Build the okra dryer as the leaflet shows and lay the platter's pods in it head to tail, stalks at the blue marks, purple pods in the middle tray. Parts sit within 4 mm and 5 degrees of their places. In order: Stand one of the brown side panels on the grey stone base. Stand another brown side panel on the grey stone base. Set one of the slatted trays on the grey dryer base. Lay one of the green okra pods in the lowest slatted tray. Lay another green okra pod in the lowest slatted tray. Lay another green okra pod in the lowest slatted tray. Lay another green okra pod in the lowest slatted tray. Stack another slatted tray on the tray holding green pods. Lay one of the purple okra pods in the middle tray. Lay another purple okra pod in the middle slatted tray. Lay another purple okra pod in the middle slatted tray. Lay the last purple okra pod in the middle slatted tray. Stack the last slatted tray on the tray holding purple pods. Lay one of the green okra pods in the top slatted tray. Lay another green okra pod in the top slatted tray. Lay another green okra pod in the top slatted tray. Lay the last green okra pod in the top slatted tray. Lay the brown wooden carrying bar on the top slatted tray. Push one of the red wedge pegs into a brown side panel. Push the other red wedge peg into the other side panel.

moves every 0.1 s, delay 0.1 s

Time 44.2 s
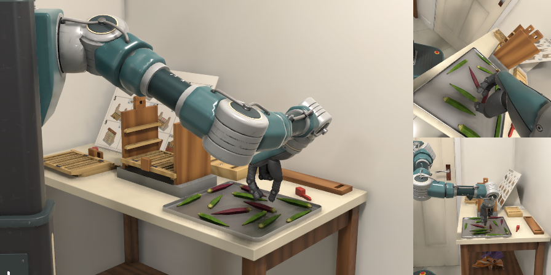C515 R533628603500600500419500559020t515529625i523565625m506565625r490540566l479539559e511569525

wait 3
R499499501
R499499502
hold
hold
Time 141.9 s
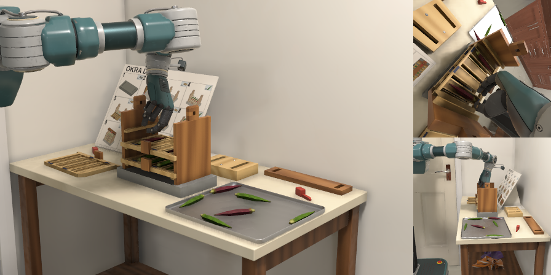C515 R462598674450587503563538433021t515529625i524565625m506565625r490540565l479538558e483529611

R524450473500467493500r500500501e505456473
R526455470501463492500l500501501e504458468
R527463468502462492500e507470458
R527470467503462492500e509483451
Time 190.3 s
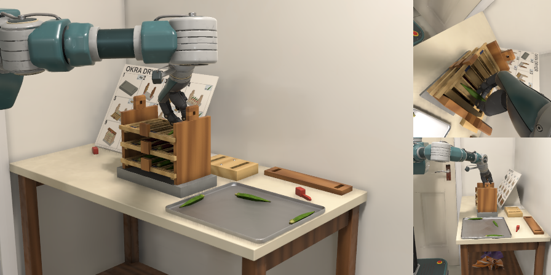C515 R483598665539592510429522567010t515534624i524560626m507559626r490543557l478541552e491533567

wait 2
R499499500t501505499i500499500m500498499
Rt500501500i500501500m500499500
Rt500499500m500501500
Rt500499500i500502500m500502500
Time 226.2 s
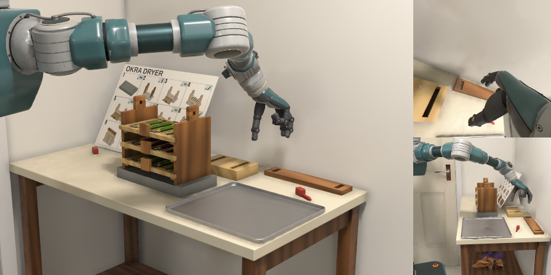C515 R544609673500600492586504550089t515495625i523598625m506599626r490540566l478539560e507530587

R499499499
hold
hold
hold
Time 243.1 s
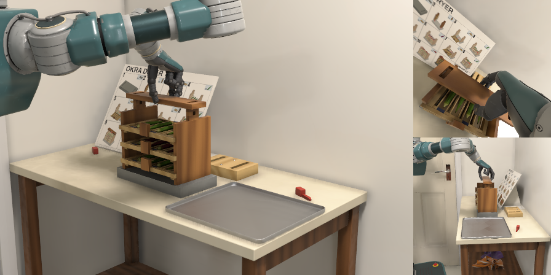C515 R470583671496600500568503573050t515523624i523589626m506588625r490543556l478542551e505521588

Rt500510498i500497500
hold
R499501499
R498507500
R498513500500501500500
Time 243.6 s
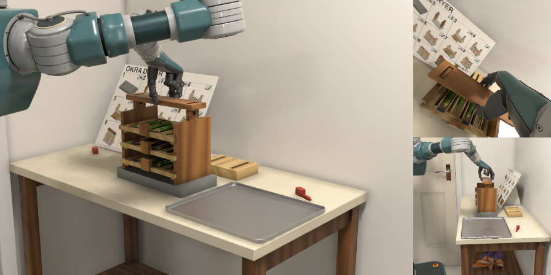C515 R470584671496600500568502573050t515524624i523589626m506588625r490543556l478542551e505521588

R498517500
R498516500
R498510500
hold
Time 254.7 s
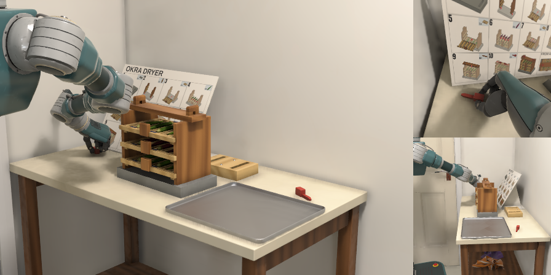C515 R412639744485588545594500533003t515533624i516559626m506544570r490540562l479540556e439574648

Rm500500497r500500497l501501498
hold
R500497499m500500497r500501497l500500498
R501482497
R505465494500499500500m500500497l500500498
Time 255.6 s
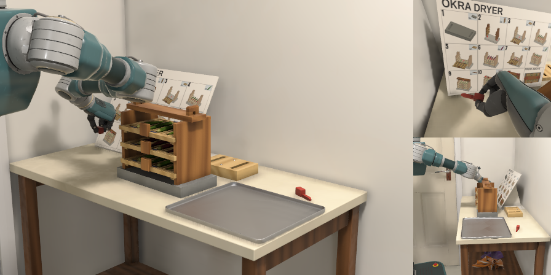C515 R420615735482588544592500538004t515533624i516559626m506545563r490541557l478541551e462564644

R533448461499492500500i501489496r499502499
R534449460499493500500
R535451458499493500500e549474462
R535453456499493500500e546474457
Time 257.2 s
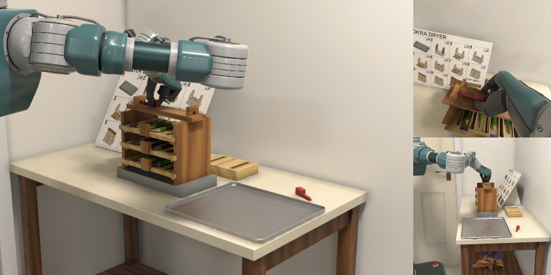C515 R465587679469588536577501564004t516533624i516559625m506545563r490543556l478542551e507546577

hold
R498501502499498500500
R497499504499495500500
R494499505
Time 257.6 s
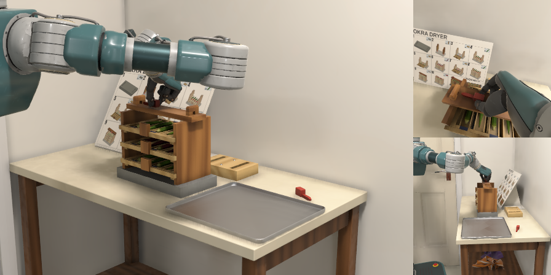C515 R465587679468588534575501567004t516533624i516559625m506545563r490543556l478542551e507546577

R492499506
R491499506
R492500506
R492500505
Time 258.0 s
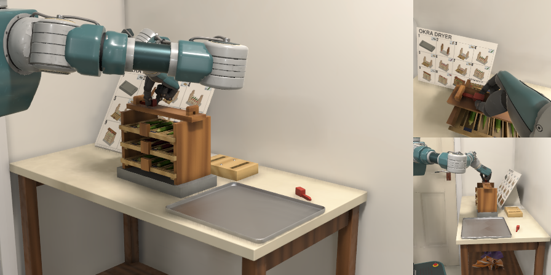C515 R463587682468588534574501568004t516533624i516559625m506545563r490543556l478542551e507547580

R493499505
hold
hold
hold
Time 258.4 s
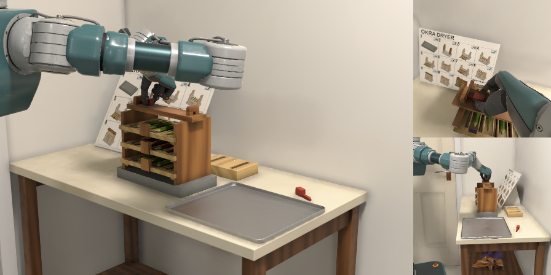C515 R461587683468589534574501567004t515533624i516559625m506545563r490543556l478542551e507547583

hold
hold
R498500500
R496500502
R491500506
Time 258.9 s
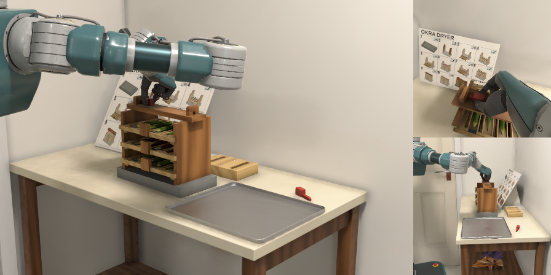C515 R461587684468588534574501567004t515533624i516559625m506545563r490543556l478542551e507547584

R488500509
R486500510
R490500507
R496500502
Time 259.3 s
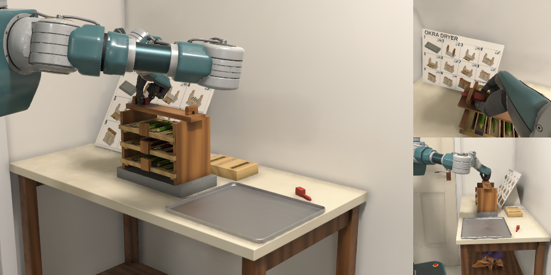C515 R456587687468588534574501567004t515533624i516559625m506545563r490543556l478542551e505549590

R501500498
hold
hold
hold
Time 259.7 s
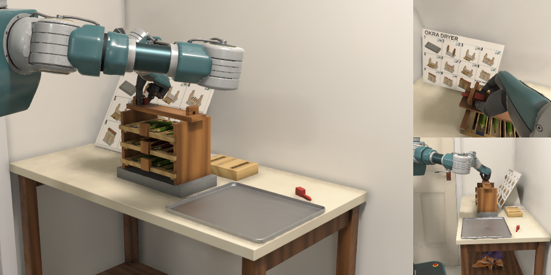C515 R457587687468588534574501567004t515533624i516559625m506545563r490543556l478542551e505549589

hold
hold
Rt501506499i501495499
Rt501500500i500499500
Rt500499500i500501500
Rt500499500i500501500
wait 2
Rt499495500i499505500m500500501
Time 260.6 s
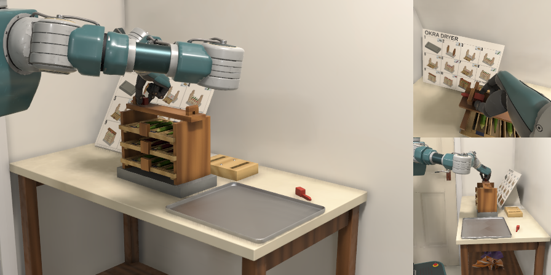C515 R457587687468588534574501567007t516531624i516561626m506545563r490543556l478542551e505549589

Rt499492499i499508499m500501503r500499502l500500503
Rt499492500i499509499m500499507r500498506l500499503
Rt499494500i499507499m500499504r500499504l501498506
Ri500501500m500497505r501497504l500499503
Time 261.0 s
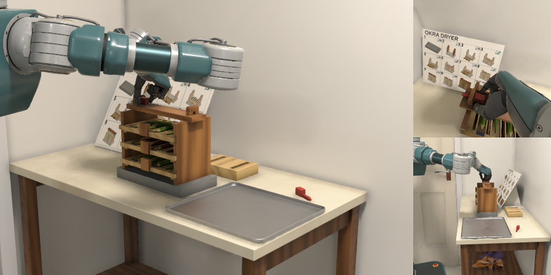C515 R457587687468588534574501567017t515525624i515569625m506544568r490541560l478541554e505549589

Rt500501500i500501500m500499505r500499506l501499505
Rt500505500i501497500m500500503r500500503l501499502
Rm500501499r500501500l501500499
Rt500504500r500500497
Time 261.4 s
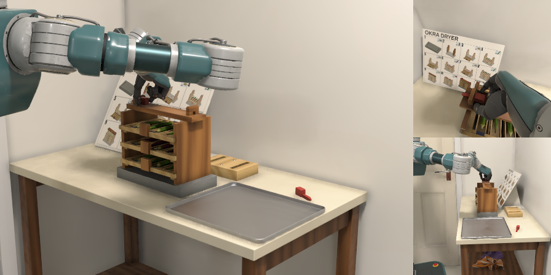C515 R457587687468588534574501567014t515527624i516569625m506543572r490540564l479539558e505549589

Rt500503500m500500497r500500497l500500498
Ri500499500r500501498l500500498
Ri500498500
Rt499496501i499500501m500500505r500500505l500499504
Ri499501501
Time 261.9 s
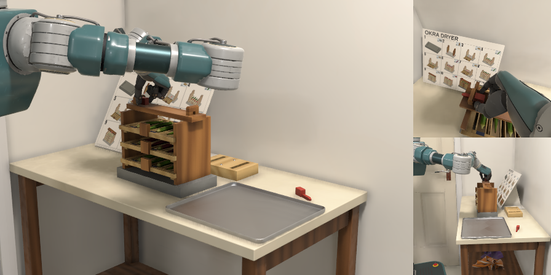C515 R457587687468588534574501567011t516529624i516567625m506543570r490541563l479539556e505549589

Rt499495500m500501503r500499503l500500503
Rm500501501r500500501
Rt499496500
R501492497
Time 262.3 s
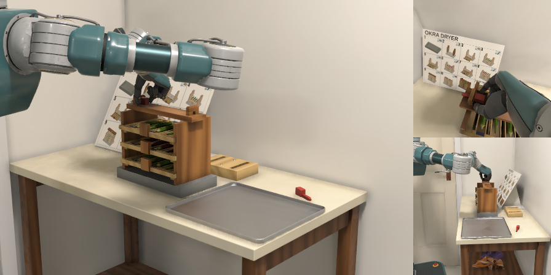C515 R457587687468588534574501567016t515525624i515568626m507544574r490540566l478539559e505549589

R505478494e504486490
R515469489499500499500t500501500
R529472484498501497500t500502500
R544482480496503496500
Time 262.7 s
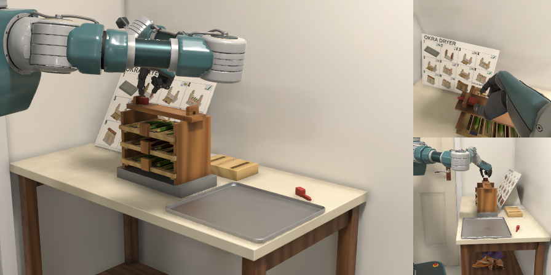C515 R464577683470589533574501567016t515524624i515568626m507544574r490540566l478539559e507542583

R555492478495505495500
R560502478494506495500t500501500
R562511478493506495500e499496465
R560517477493505495500e498497467
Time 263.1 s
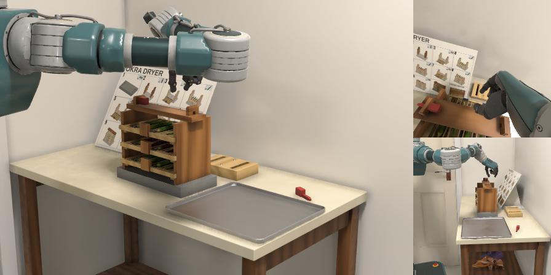C515 R489577673478594527579501561015t515526624i515568626m507544574r490540566l478539559e508540567

R559522476494505494500e497497470
R558525475494506494500
R557526475494506495500
R555529474493505495500
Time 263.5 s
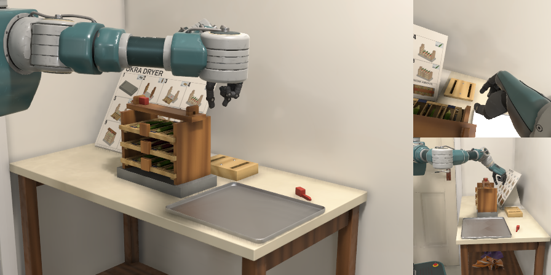C515 R514588663486597520584501555015t515526624i515568626m507544574r490540566l478539559e506540557

R554531474493505495500
R552532474494505496500
R552533474494505496500
R551535474494505496500
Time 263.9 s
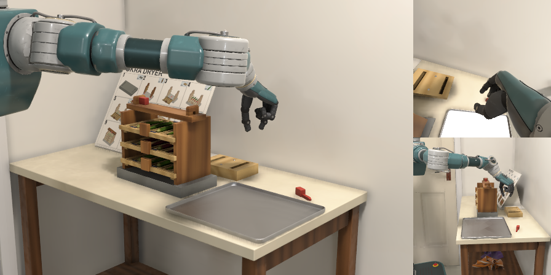C515 R537601651493599511587501549015t515526624i515568626m507544574r490540566l478539559e505541553

R550537475494505496500
R548538476494504496500
R545540477495504496500
R537538481496503496500e502508514
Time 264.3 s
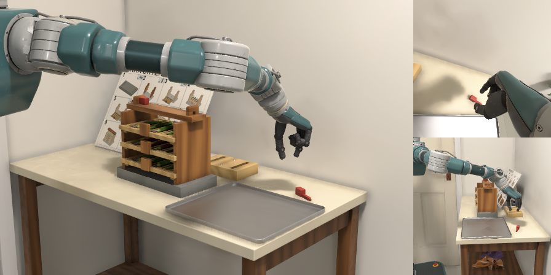C515 R558618641498600503590501543015t515526624i515568626m507544574r490540566l478539559e506545555

R524532487497502497500
R512519494
R503509498499501499500
hold
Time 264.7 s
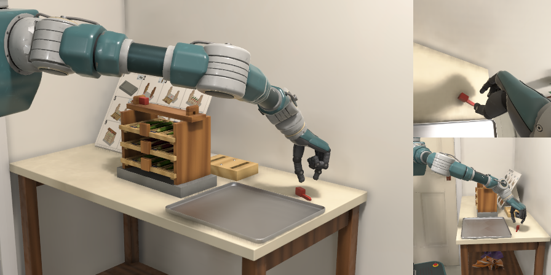C515 R566628637500600499591500542015t515526624i515568626m507544574r490540566l478539559e506547559

R498499500
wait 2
R498499500
R497498500
R496498500
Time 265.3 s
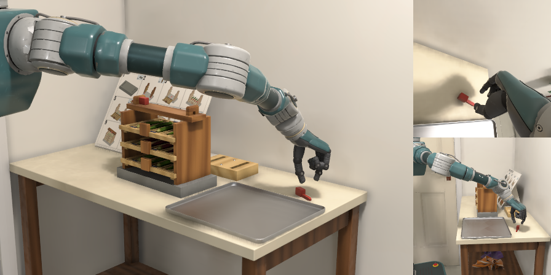C515 R566628637500600499591500541015t515526624i515568626m507544574r490540566l478539559e506547559

hold
hold
hold
R493506511
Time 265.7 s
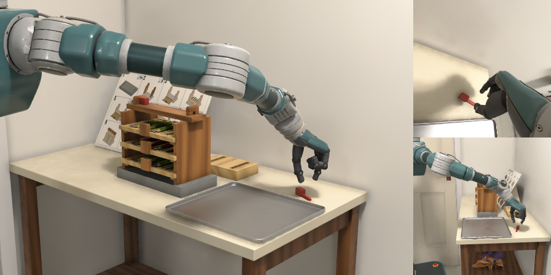C515 R565627637500600499591500541015t515526624i515568626m507544574r490540566l478539559e506547559

R488512520
R489517519
R494518508
R497519501501500500500
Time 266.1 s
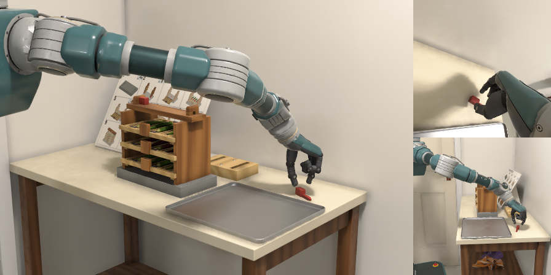C515 R562634644500600499591500541015t515526624i515568626m507544574r490540566l478539559e506551565

R498516499
R499510499
hold
hold
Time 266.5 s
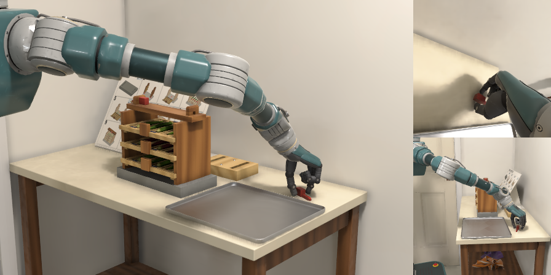C515 R562639643500600500591500541015t515526624i515568626m507544574r490540566l478539559e506553567

hold
Rt500503500i500496500
Rt500505500i500494500
Rt500505500
Rt500505500i501493500
Rt500505500i501494500
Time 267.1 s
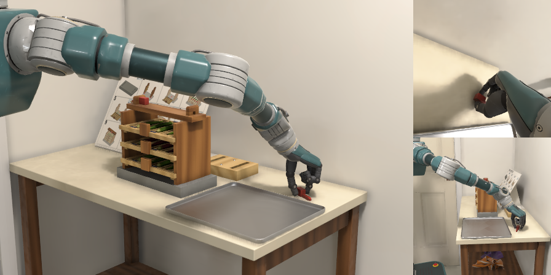C515 R562639644500600500591500541008t515531625i515563626m507544574r490540566l478539559e506553567

Rt500505500i501493500
Rt500502499i501495498
Rt500507498i501491497m500500499r500500498l501500499
Rt501512496i502488495m500500497r500500497l501500497
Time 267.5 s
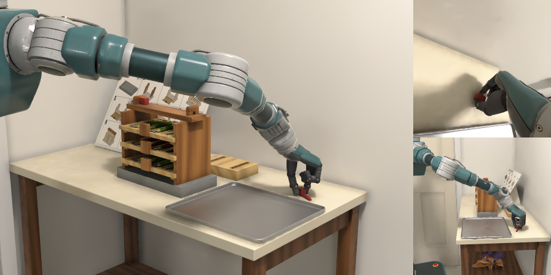C515 R562639644500600500591500541005t515532625i516559626m507544574r490540566l478539559e506553567

hold
Rt502514496i502488496m500500497r500500497l501500497
Rt502513496m500500497r500500497
Rm500500497l500500498
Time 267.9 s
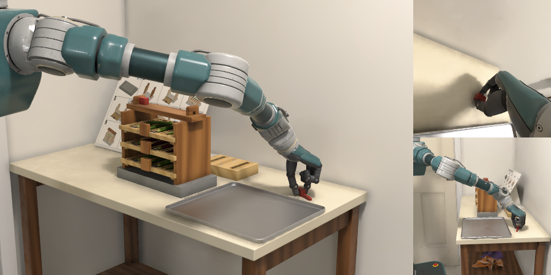C515 R562639644500600500591500541004t515533624i516559625m507544570r491540562l479539556e506553567

Rm500500497r500500497l500500498
hold
R498496500m500500497r499500497l500501498
R497484500
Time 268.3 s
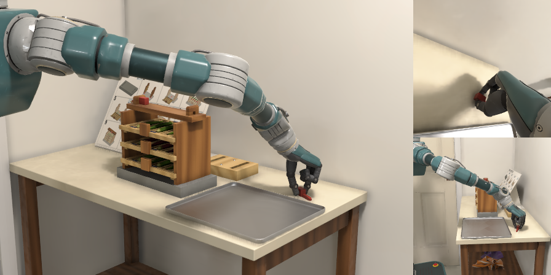C515 R562639644500600500591500541004t515533624i516559626m507544567r491540559l479539554e506552567

R494468501m500500497r500501498l500501498
R483455503500498500500
R470449507500496500500
R459449510500495500500m500501499r499501499l500501499
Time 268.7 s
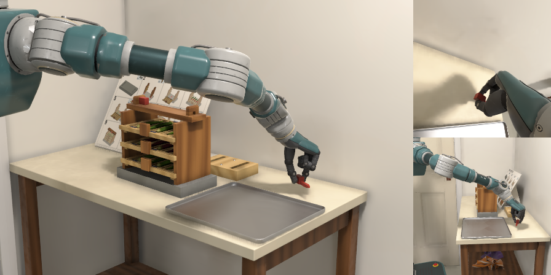C515 R559628644500600500591500542004t515533624i516559626m507544564r490541557l479541552e506548562

R454452512499494500500
R451455512499493500500e500487493
R450456512500493500500r500502499
R449456512500493501500
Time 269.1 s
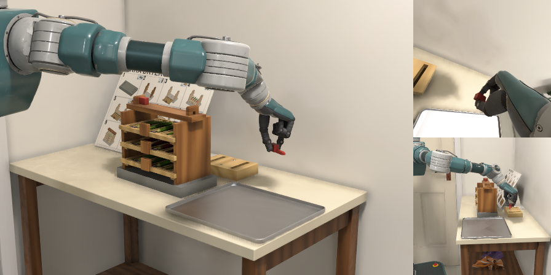C515 R539605650501600500586499551004t515533624i516559626m507545563r490542556l478541551e506541556

R448457513499493501500
R448457514499493501500
R447459515499493501500
R445462515500492501500
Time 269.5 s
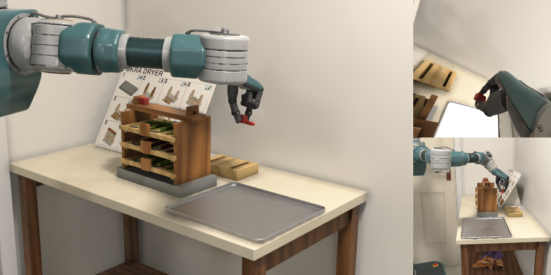C515 R518588655500600500581500559004t515533624i516559626m507545563r490543556l478542551e507539559

R442466515500492500500e504492523
R439475515499492500500e503493530
R438485516499492501500e503495534
R444501514499492501500
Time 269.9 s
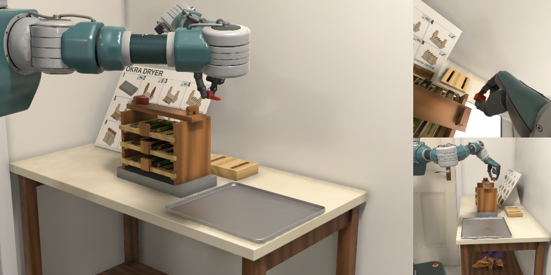C515 R498576661501600500575500567004t515533624i516559626m507545563r490543555l478542551e508537567

R455513510500494500500
R472522505500496500500
R486524502
R495522500
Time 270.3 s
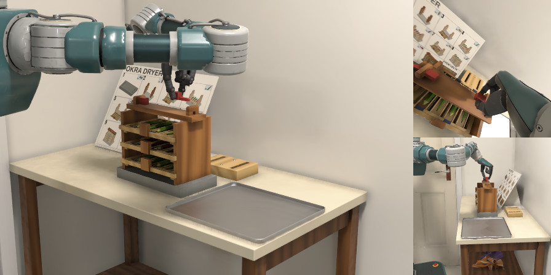C515 R479581666501600499568500573004t515533624i516559626m507545563r490543556l478542551e508540579

R497516500
R498508500
hold
hold
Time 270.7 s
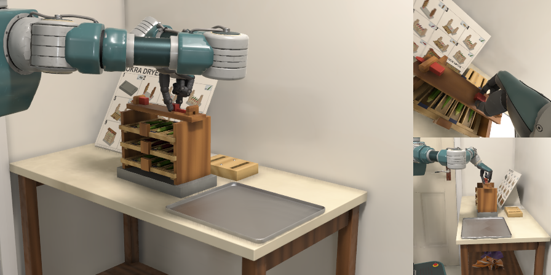C515 R478587666500600499568500573004t515533624i516559626m507545563r490543556l478542551e508541579

R502500499499500501500
R504499499
R506499497
R506499495
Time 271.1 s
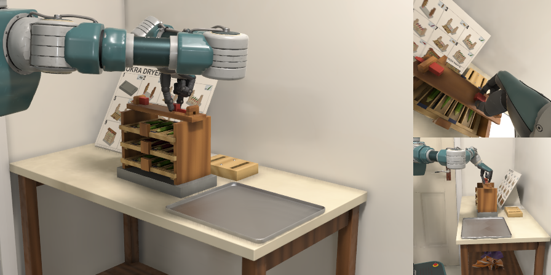C515 R480587666499600499568501573004t515533624i516559626m507545563r490543556l478542551e508541578

R505499493
R504499494
R504499494
R504500495
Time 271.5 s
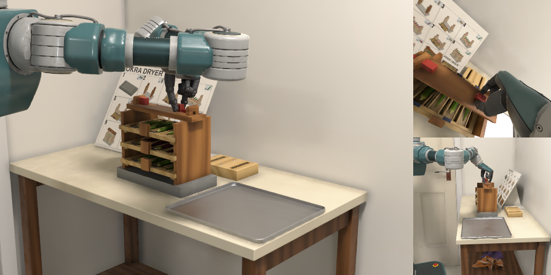C515 R482587663499600499568501573004t515533624i516559626m507545563r490543556l478542551e508541574

R502500496
R500499498
hold
hold
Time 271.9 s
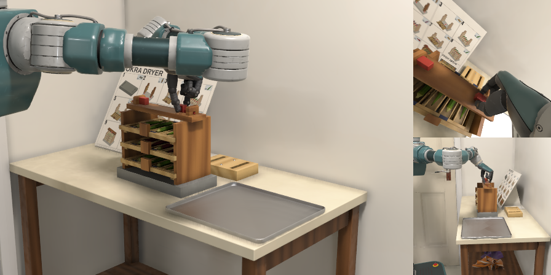C515 R484587662499600499568502573004t515533624i516559626m507545563r490543556l478542551e508541572

R503499496500500499500
R508499491
R510500488
R509500489
hold
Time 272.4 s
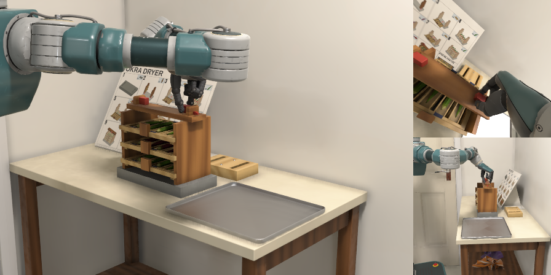C515 R487587659500600499568501573004t516533624i516559626m507545563r490543556l478542551e508540566

R498499501
hold
hold
hold
